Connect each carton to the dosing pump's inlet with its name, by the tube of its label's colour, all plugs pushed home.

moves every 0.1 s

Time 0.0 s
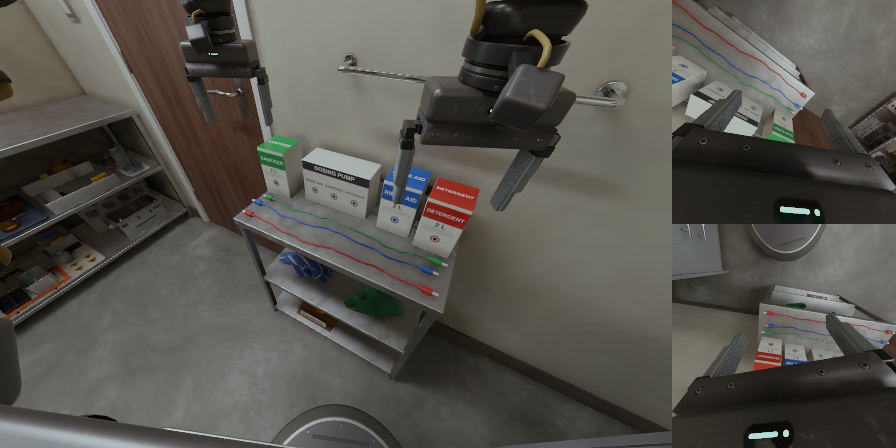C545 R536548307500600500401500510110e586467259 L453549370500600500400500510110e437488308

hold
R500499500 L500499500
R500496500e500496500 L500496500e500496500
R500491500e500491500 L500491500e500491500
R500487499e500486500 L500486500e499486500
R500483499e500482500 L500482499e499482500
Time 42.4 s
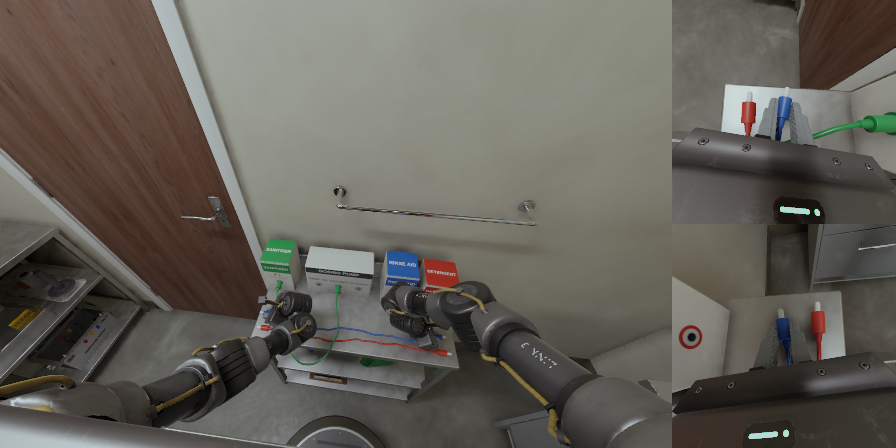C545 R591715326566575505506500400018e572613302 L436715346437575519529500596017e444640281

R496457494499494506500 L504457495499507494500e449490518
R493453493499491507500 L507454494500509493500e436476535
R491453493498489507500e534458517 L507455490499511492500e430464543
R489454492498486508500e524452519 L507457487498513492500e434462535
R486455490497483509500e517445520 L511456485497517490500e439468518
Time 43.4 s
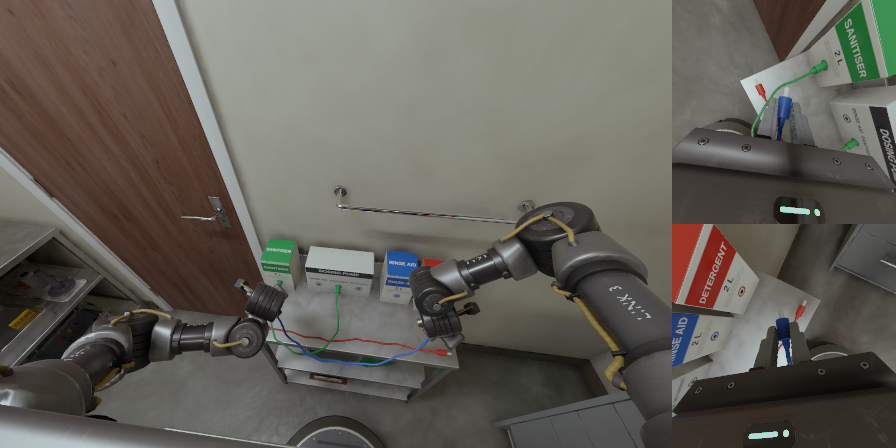C545 R579678318535591523555500416018e597575316 L449678336479589540573487568017e397625289

R478486494496475505500 L528486491499526493500e505525463
R477492497497474503500 L530491494500527495500e517531458
R476499504500474500500e496506500 L531499500502526500500e530534456
R476508511504474497500 L534508506504526503500e542535455
R476520521509475495500 L535520515508524508500e548531456
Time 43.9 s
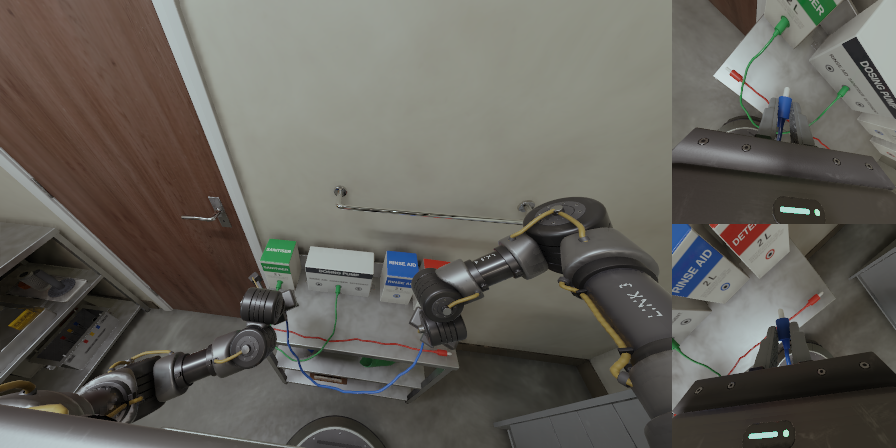C545 R569674317522593531582500443018e597574316 L462674334501590543592482535017e407639271

R477529529513477494500e489538494 L536529523512521510500e544524465
R479537535515480495500e503547484 L534537530515519511500e530512481
R482542537515482495500e508542483 L533542533515518510500e514502503
R488543537514485496500e502528488 L529543533513516508500e507497516
R491540536512487497500e494518494 L524541532511513505500e510497518
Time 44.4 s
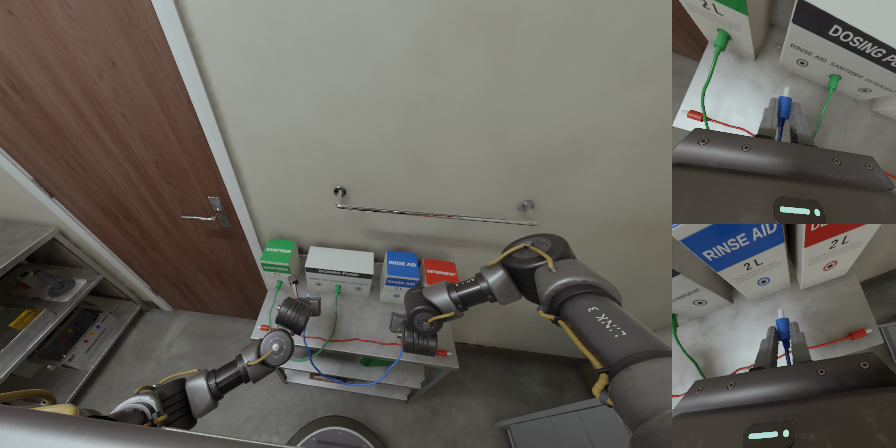C545 R558692333515581557597499476018e594591311 L478692347503580560600497500017e420645265

R495534530509490499500e491513497 L516536527508510502500
R497527524506493500500e490512497 L511530521505507501500
R499520517504495501500e493511497 L506521515503505500500
R500514512e496509497 L504514511502503500500
R501508507e499506497 L501508507
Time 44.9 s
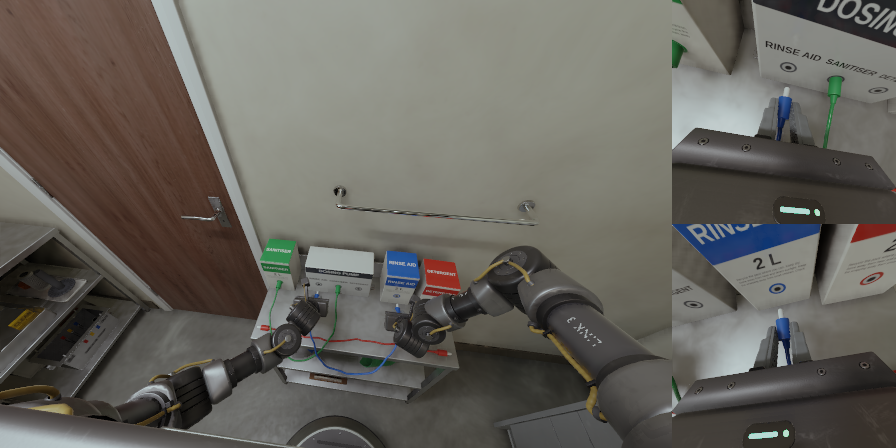C545 R557705344509574566599500487018e591597309 L483705357508575566599500488017e425644269

hold
R500501500500500500500
hold
hold
hold
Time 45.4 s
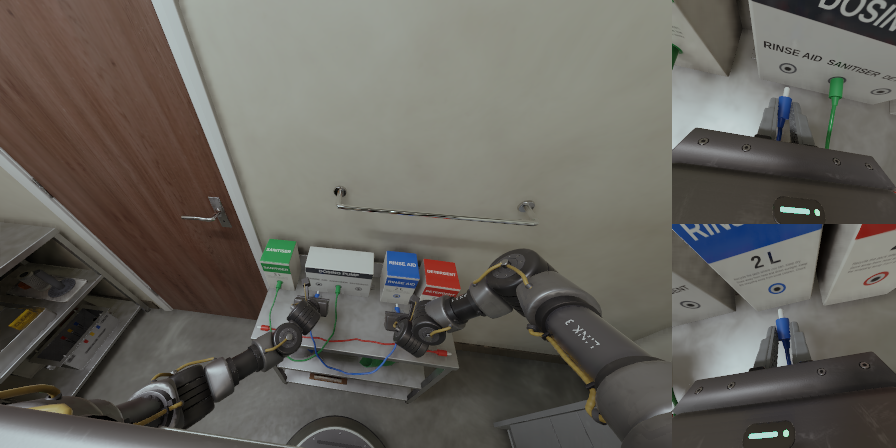C545 R557706344509574566599500487018e591598309 L483706358508574566599500488017e426644270

R501499508500499500500e504501499 L499500507
R502499515e507502497 L499500514500501500500
R503500518e507503497 L500500517
R502500516e505503497 L501500515
R502500512e504503497 L501500512
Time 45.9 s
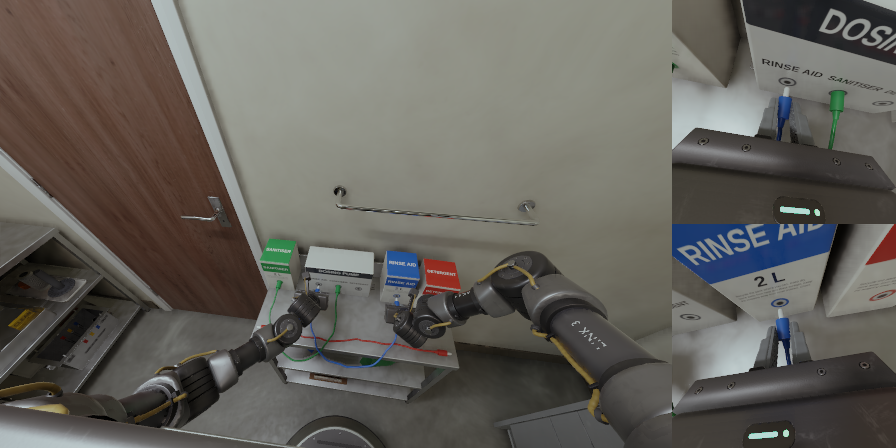C545 R558706351508574566599500488018e593599308 L483706364509574566599500487017e427643273

R502499511e504503497 L501499511
R501500508e504504497 L501500508
R501500508e504504497 L501500508
R501500507e504504496 L501499508
R501499508e503503497 L502499508
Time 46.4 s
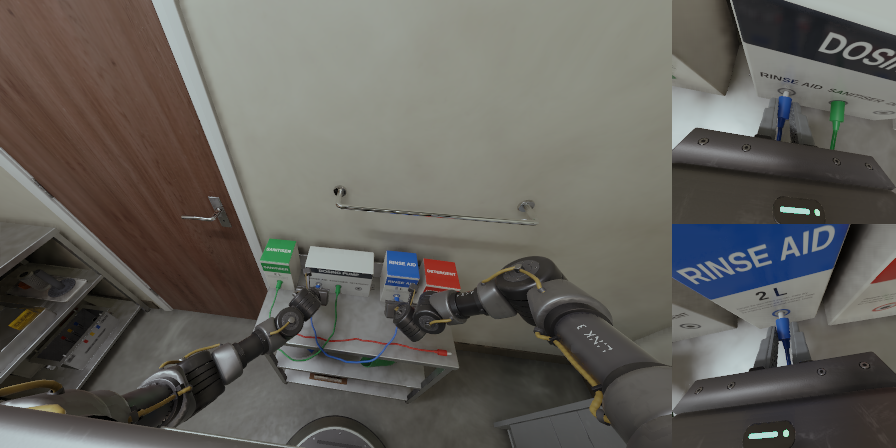C545 R558706354508575566599500488018e595600307 L483706368508575566599500487017e430643276

Re502502498
hold
L501499503
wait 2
R500500507 L501499507
R500500511e500503498 L502499510
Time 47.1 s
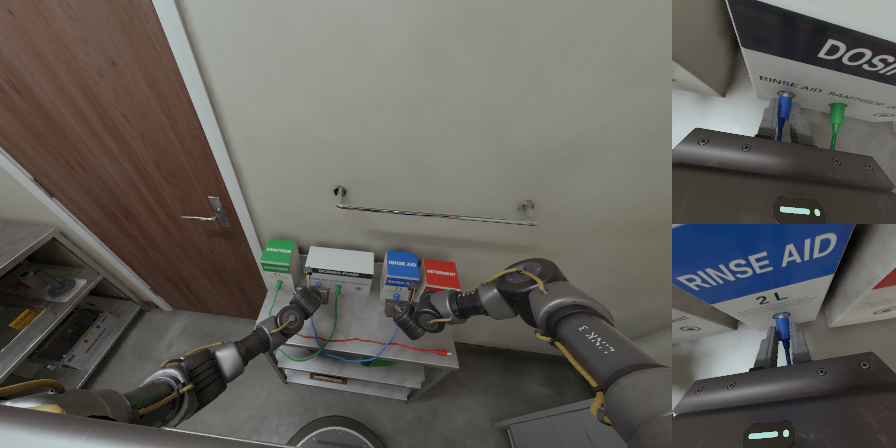C545 R559706355508575566599500488018e596601306 L484706368508575566599500487017e430642277

R500500513e501505497 L502499513
R501500515e502505496 L503499515
R501500516e501504497 L503499517
R501500515e500503498 L503499515
Re499502499
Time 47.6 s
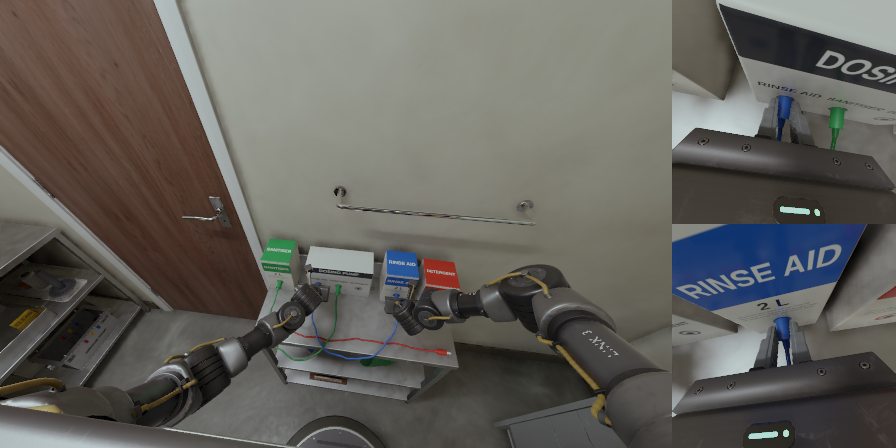C544 R559706359508575565599499488018e597603306 L484706371508576565599501487017e432642280

hold
L502499515
hold
hold
R500500509 L502499509
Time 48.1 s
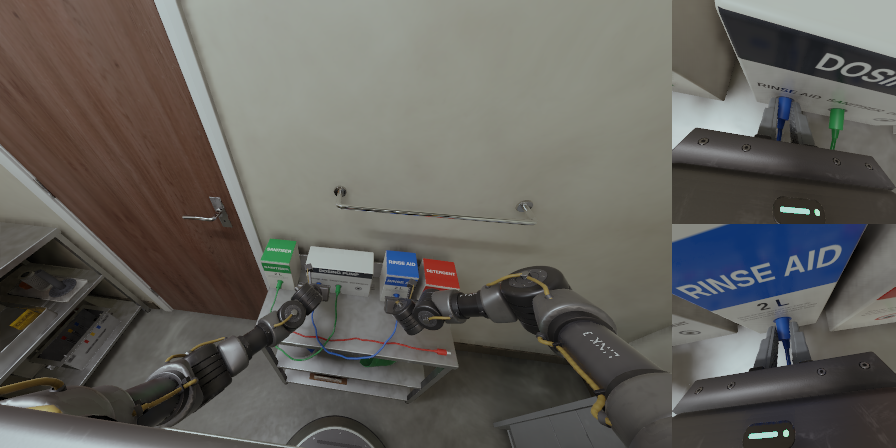C544 R559706359508575565599499488018e597604305 L484706372508576565599501488017e432642281

R500499503e504503497 L501499503
R499499499e507505494 L500499499
R498499496e506506494 L500499496
R498499496e503505496 L500499495
Re501502498
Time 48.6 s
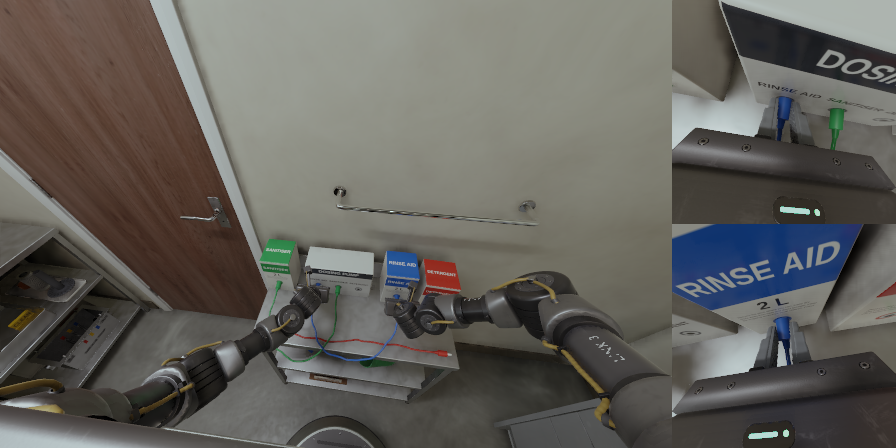C545 R558706356508574566599500488018e600605301 L484706369508574567599500487017e430642276

R498499496
hold
hold
R500499498 L500498498500500500500
hold
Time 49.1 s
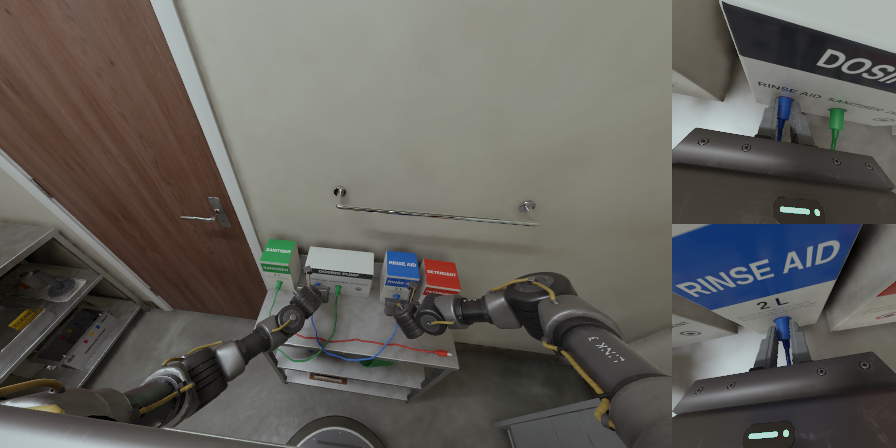C545 R558706356508574567599500488018e600605301 L484706369509574567599500487017e430642276

R500499498500500500500
hold
R500499498500500500515 L500499498500500500515
hold
hold
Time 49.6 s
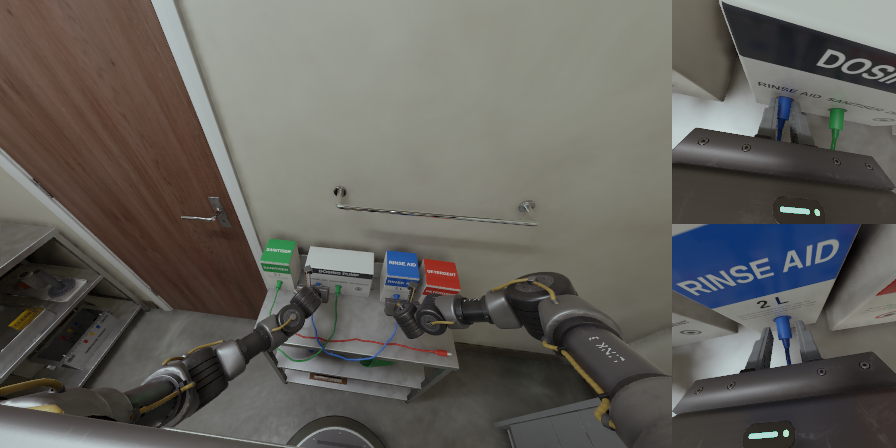C545 R558706356508574566599500488033e600605301 L484706369509574567599500487024e431642277

hold
hold
L499500500
R499496497 L499496497
R499488490499502500500 L497487490499499500500
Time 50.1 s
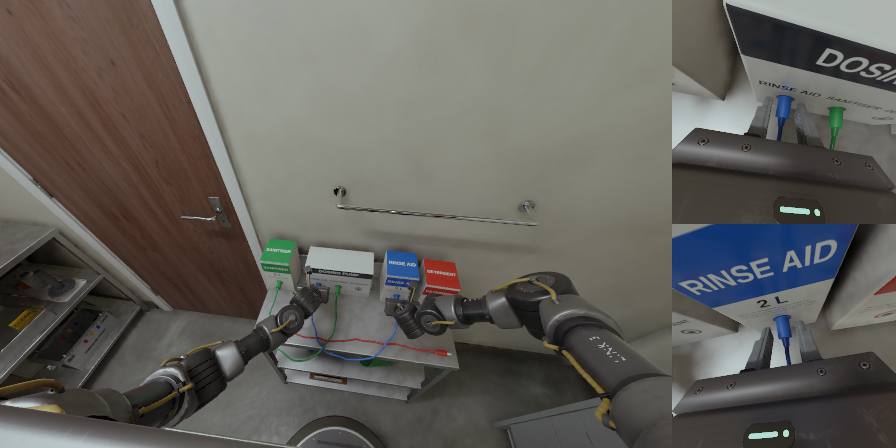C545 R558705355508574566599500488033e600605301 L484705368508574567599500487032e430642277

R500478482498505500500 L494477482497495500500
R504469475496510501500 L488469476494490500500
R509466471495515501500 L481466474492485501500
R515470471495520502500 L475471475490480500500
R520478474495523502500e510538461 L473480477489478500500
